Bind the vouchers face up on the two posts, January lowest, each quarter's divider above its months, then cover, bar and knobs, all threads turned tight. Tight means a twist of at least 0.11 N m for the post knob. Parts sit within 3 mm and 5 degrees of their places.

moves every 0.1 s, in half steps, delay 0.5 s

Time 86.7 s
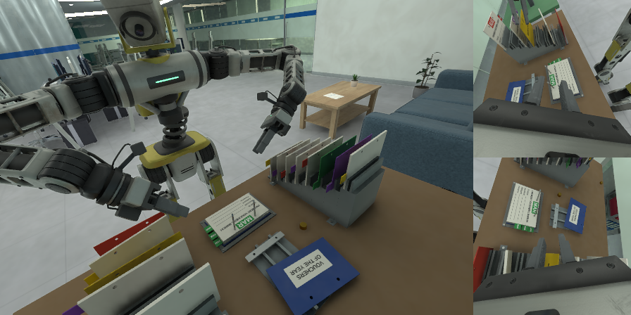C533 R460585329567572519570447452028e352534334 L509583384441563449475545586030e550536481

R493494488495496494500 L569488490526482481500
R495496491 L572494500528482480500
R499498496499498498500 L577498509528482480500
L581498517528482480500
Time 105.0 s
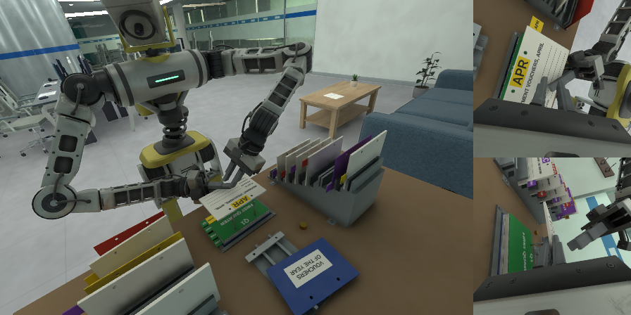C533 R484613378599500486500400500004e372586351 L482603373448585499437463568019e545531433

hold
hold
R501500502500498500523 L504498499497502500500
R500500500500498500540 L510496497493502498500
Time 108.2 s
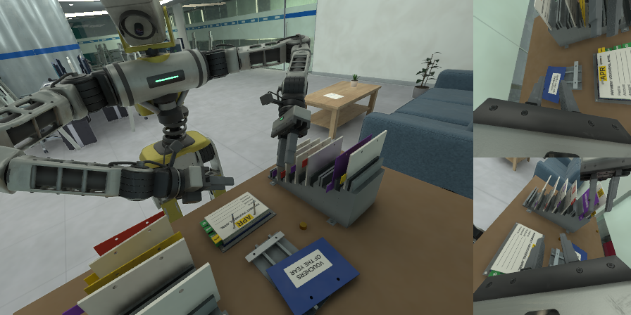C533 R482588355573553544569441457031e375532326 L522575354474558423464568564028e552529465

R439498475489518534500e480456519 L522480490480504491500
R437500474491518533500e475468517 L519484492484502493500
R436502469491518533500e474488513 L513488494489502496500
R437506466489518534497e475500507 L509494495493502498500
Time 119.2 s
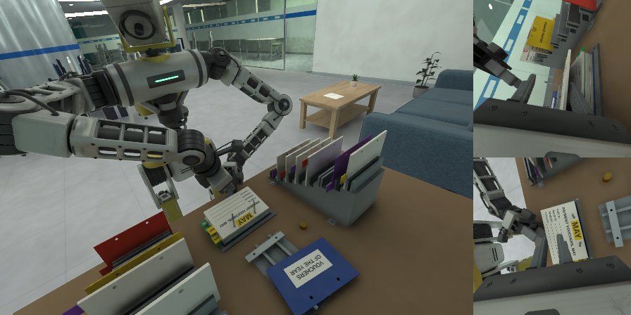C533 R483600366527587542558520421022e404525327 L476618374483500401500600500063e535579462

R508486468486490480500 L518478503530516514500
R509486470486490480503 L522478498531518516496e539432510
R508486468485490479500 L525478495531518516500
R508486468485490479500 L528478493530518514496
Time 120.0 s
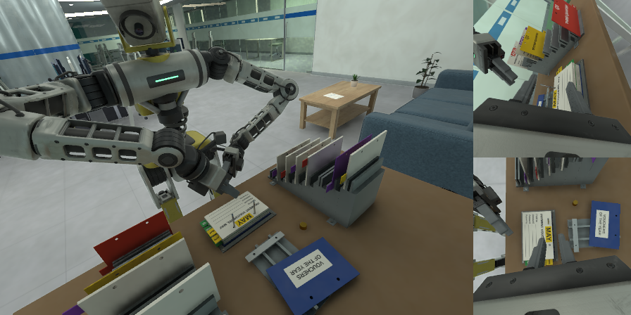C533 R487594352549583528570482431025e393524325 L475612383465525410488594531059e545563471

R509486470485490479500 L541470484531514513500
R509484470485490479503 L549464481534512511495
R506484469486490480500 L557456475536508509500
R506484469486490480500 L564450468538502505495
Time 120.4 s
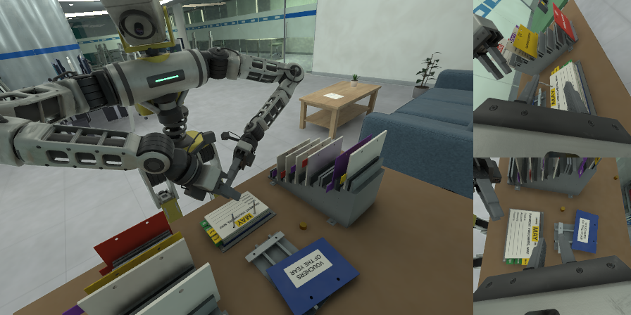C533 R488591345560577523571463439025e387526325 L482606380450540423483582554050e550549472

R506484469485492479500 L573446464537496501500
R507484471485490479500 L578442460535492495496
R507484471485490479500 L580440459531488490500
R506484472486490480500 L580440456528484487496
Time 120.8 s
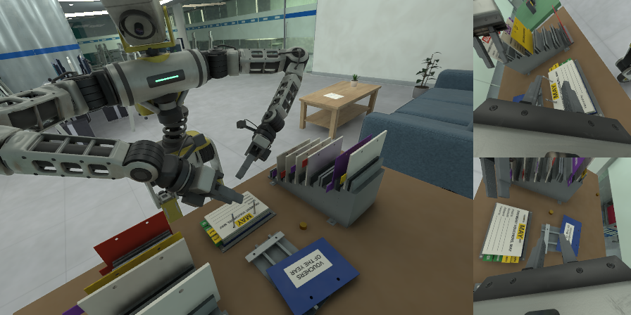C533 R490587338570569520568446450028e382530325 L493598376440553440482564575040e552535467

R506484472486490480500 L582444459529482484500
R505486475485492481500 L585446462527480483500e482452458
R505488478487492484500 L588452472526478481500e484468464
R505490483493494488500 L590460481526478481497e485478466
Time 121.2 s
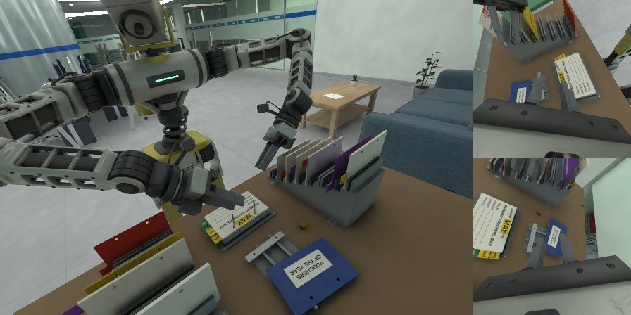C533 R491584332579559518561431462028e378535326 L510585367445569453478543588031e551520459

R503492487495496491500 L592468492526480481500
R501494492495498494500 L594474501526480481500e486488467
L595482513526480481500e488494469
L596488520526480481500e489500468
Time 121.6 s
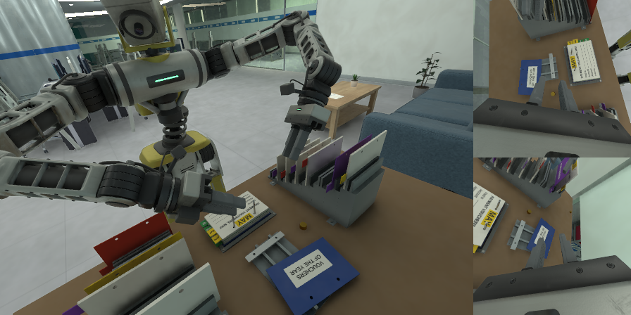C533 R492581326585550518553420473028e375542327 L529574360461584462469527591027e547509450

L598494529525478480500e494508471
L595500534525480480500
L587506537525482483500
L577508538521484485500e497520477
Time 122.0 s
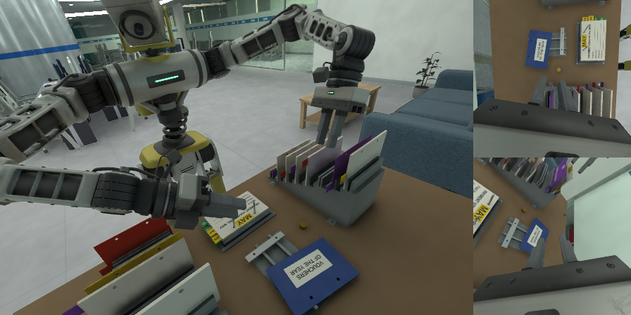C533 R493580324587546518550416477028e375544327 L549567360478594475457514589024e544507443

L557508529515488490500
L539506520509492492500
L518502509
hold
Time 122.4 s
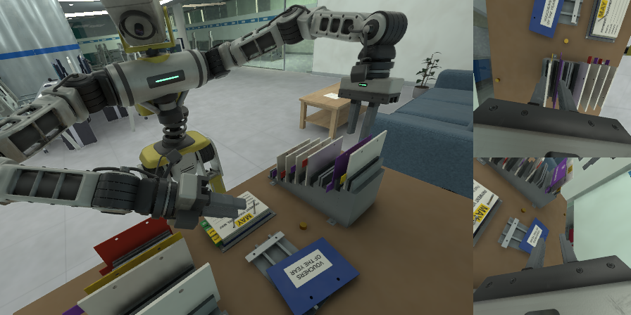C533 R493579324587546518550416477028e375544327 L570567367494599491445504584024e542508436

hold
R501500504497498497500 L504514499502500499500
R500500510496498495503 L506532498
R499500514497500493500 L503554497
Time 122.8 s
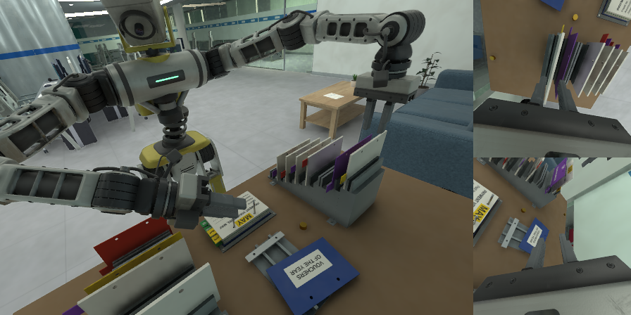C533 R493579324587546518550416477028e375544327 L579568371500600499440501580024e542511434

R499500521494500489500 L502564499
R498500530491500486500 L500558500
R498500535489500483500 L500540500500500500476
R496500537486498480500 L498518501
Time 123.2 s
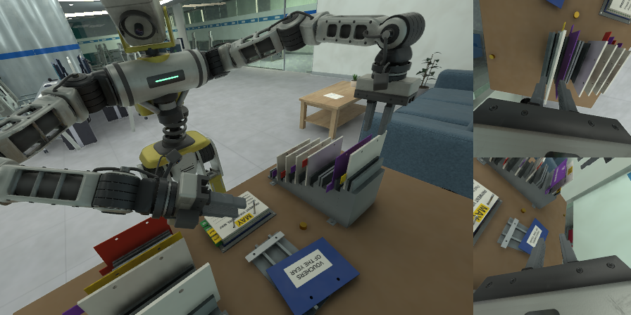C533 R493579325587545519548415479032e374545327 L580571371501600500440500580024e542513433

R497500541486498480503 L498502501
R498500542486500480500
R498498542485500479500
R497498544485498479500 L500496497
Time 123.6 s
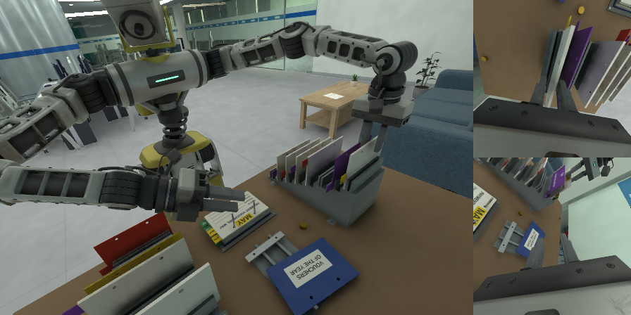C533 R492579331592537516539409484031e371546328 L580583371501600500440500580016e543518433

R495498545486498480500 L500490497
R495500545486500480500 L500478497
R497498544485500479503e501526507 L502464499
R495500545485498479500 L502444499
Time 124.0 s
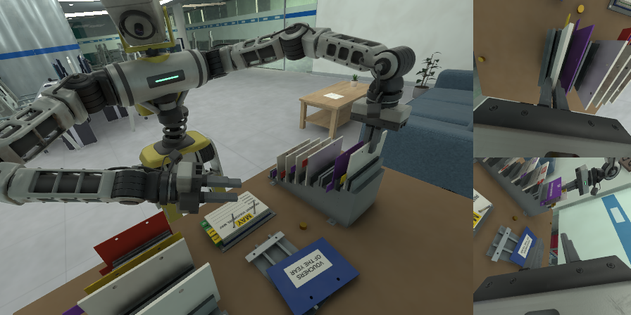C533 R492579341596524513524403495034e369548329 L580584372500600501440500580004e543519433

R495498545485498479500 L499424498
R495498545485498479500 L493406498
R495500545486498480500 L483398495501498502500
R495500545486498480500 L457412486506498508500
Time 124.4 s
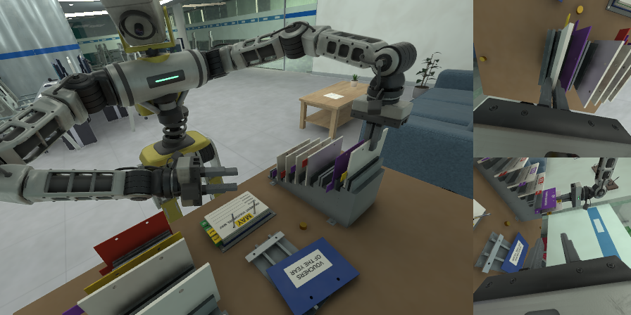C533 R491579350599509512509401506038e369552330 L580580372500600501440500580004e543517433

R495498545485500479503 L427434477513496513500
R494500543485500479500 L404456477519494518500
R494498546485498479500 L391474483522492521500e466486461
R494498546486498480500 L387490494522492524500
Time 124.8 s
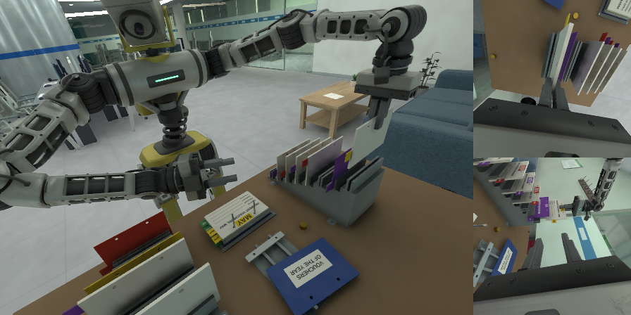C533 R490579360599495513493402517037e370559332 L578560371500600500440500580004e541509433

R494500546486498480500e522524508 L386500502523492525500
R494500543485500479500 L385508511526492525500
R494498543485500479503 L385516516526492525500
R494500546486498480500 L386520518523490525500
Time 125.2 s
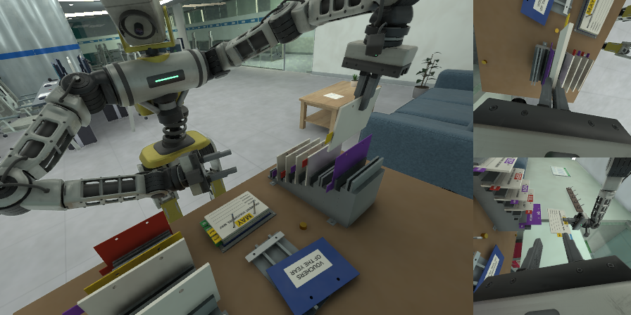C533 R488578370597480515477407528040e373565335 L558550366488598513437482576004e533505424

R495500545486498480496 L388522521524490527500
R499494540486498480500 L388522521524490527500e505512496
R503488529489500483489 L390522520523492525500e502512496
R512480511493500488500 L404524521519492520500e505514496
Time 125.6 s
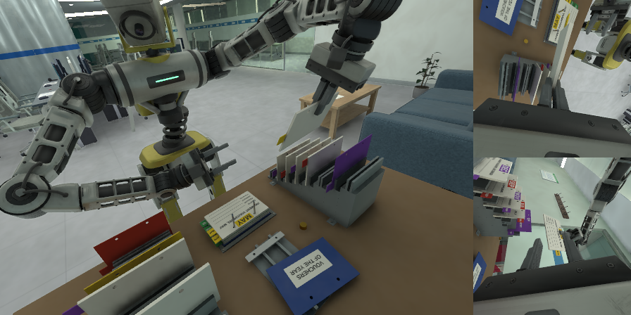C533 R487578380593467518462415537043e377571337 L533551368469591529439458567004e532505422

R519476498495500494496 L422528522515494516500
R518478490 L448526519508496509500
R511484491 L470522514
R505492496 L486512509
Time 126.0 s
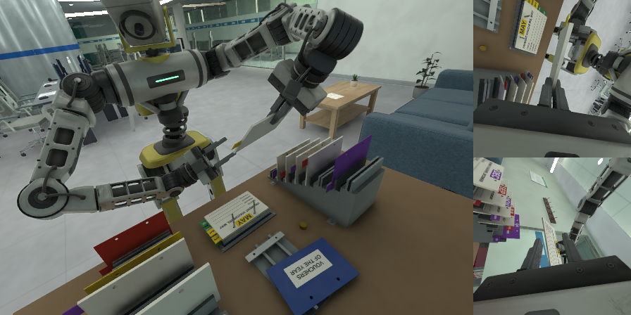C533 R487577389587456523450426545028e382576340 L509555373451577542444436553004e533507422

L497504503501500502500
hold
R502500499500500500476
L500500500
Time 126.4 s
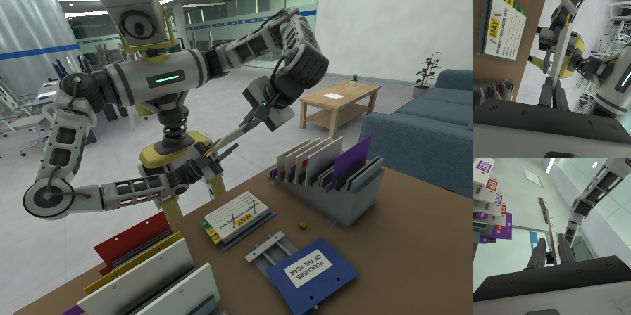C533 R490572388585454524448428546024e385575339 L496561377445570545448428546004e535509423

R500500500
hold
L500500500500500500526
hold
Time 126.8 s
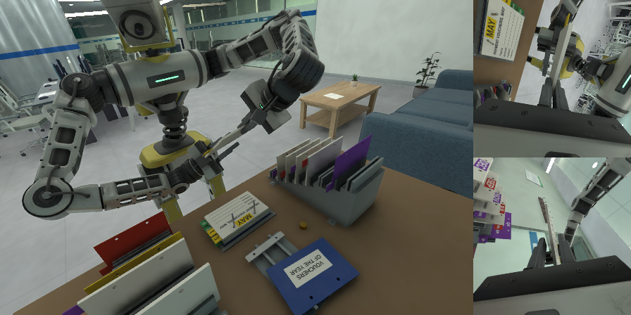C533 R490572387585454524448428546024e385575339 L496561377444569546448428546004e535510423

hold
hold
R498500501
R494510505501500502500
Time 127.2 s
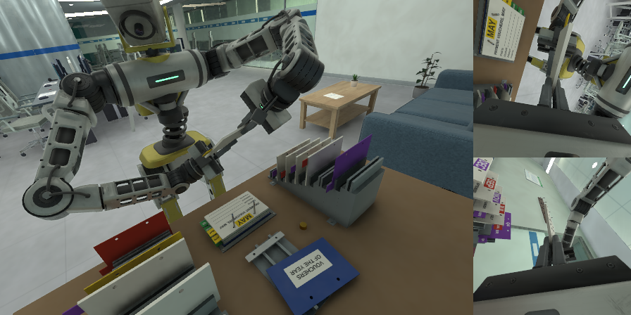C533 R490572387585454524448428546004e385575339 L496561377444570546448428546004e535510423

R485520510507502505500
R476534515512504508500
R473548514517506515500e477522519 L497502500
R477552506521508519500e475520520 L494512499494498499500
R483550498525510521500e474518521 L490526498492498499497
